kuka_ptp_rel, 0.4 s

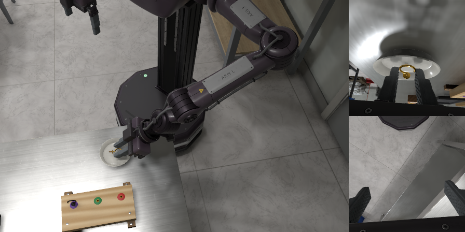R joints 161 8 -128 113 -36 56 -161, 376 -2 266, 0 0 -100, 0 100 0, 110. L joints 85 78 -106 105 -30 8 72, 545 282 31, 49 -48 -73, 70 71 0, 24. Torso joints 670. Camera 809 665 946, -44 -31 -85, -63 77 5

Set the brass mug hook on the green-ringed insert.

R: PTP_REL {A1 -0.03, A2 -0.03, A3 -0.04, A4 -0.06, A5 0.01, A6 0.01, A7 -0.04}
L: PTP_REL {A1 4.91, A2 1.60, A3 3.00, A4 5.68, A5 -6.78, A6 -8.72, A7 -13.94}
L: GRIP(19.1)
